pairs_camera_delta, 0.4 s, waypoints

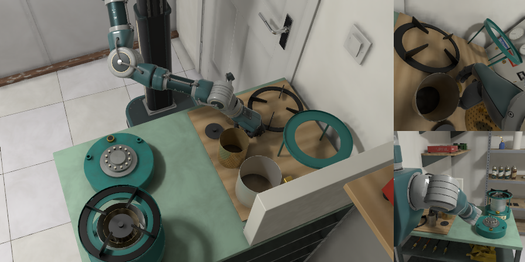R 174 -3 1420, -2 53 85, 99 16 -7, 46, tips 15 16 124, 24 77 126, 6 77 125, -10 40 66, -21 39 59. Base. Camera 1212, 3 -55 -84

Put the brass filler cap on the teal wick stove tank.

position x=+0 y=+0 z=+0 grip=-15 thumb thumb_x=+0 thumb_y=+7 thumb_z=+0 index index_x=+0 index_y=-10 index_z=+0 middle middle_x=+1 middle_y=-8 middle_z=+0 ring ring_x=+0 ring_y=+0 ring_z=+0 little little_x=-1 little_y=+0 little_z=+0 | base forward=+0 left=+0 turn_left=+0.0
